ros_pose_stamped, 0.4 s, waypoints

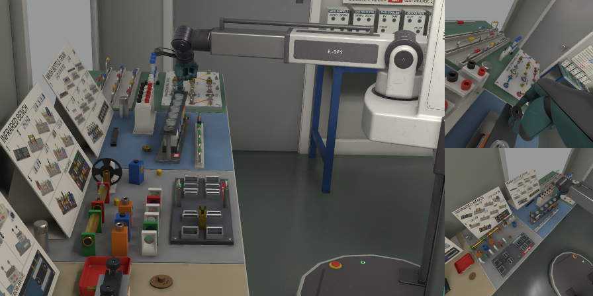R 787 -78 117, 1 2 -100, 20 -98 -2, 4, tips 16 30 122, 16 65 123, 7 32 76, -8 29 69, -16 30 59. Base. Camera 61 2127 849, 23 -90 -38, -96 -26 3
pose: {position: {x: 0.7873, y: -0.0785, z: 0.1166}, orientation: {x: -0.995, y: -0.099, z: -0.005, w: 0.009}}
gripper: {position: 0.0036}
thumb: {thumb_x: 0.0163, thumb_y: 0.0300, thumb_z: 0.1218}
index: {index_x: 0.0158, index_y: 0.0651, index_z: 0.1225}
middle: {middle_x: 0.0071, middle_y: 0.0322, middle_z: 0.0757}
ring: {ring_x: -0.0081, ring_y: 0.0287, ring_z: 0.0693}
little: {little_x: -0.0159, little_y: 0.0302, little_z: 0.0595}
base: {forward: 0.0000, left: 0.0000, turn_left: 0.000}

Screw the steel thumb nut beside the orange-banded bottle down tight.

pose: {position: {x: 0.7867, y: -0.0782, z: 0.1174}, orientation: {x: -0.969, y: 0.246, z: 0.000, w: 0.004}}
gripper: {position: 0.0047}
thumb: {thumb_x: 0.0162, thumb_y: 0.0295, thumb_z: 0.1208}
index: {index_x: 0.0159, index_y: 0.0660, index_z: 0.1226}
middle: {middle_x: 0.0071, middle_y: 0.0332, middle_z: 0.0777}
ring: {ring_x: -0.0081, ring_y: 0.0287, ring_z: 0.0703}
little: {little_x: -0.0152, little_y: 0.0304, little_z: 0.0597}
base: {forward: -0.0001, left: 0.0000, turn_left: 0.000}
